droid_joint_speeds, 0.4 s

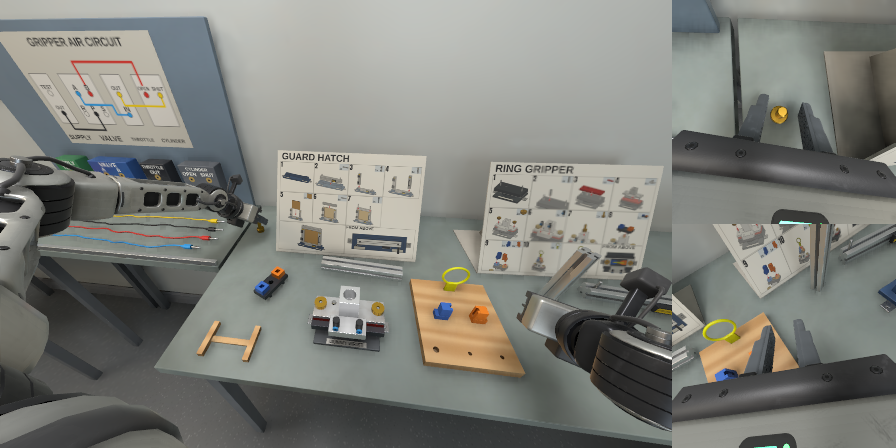R joints 79 59 -101 135 16 -81 -84, 462 -217 145, 81 -11 -58, -13 -99 0, 24. L joints 90 65 -122 70 -81 20 4, 575 501 49, 64 0 -77, 1 -100 0, 38. Torso joints 408. Base. Head 22 38. Camera 120 33 494, 73 30 -61, 38 -92 0

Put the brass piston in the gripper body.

[0.00, 0.00, 0.00, 0.00, 0.00, 0.00, 0.00, 0.78, -0.01, -0.01, 0.00, 0.00, 0.00, -0.01, 0.00, 1.00, 0.000, 0.000, 0.000, 0.000, 0.00, 0.00]
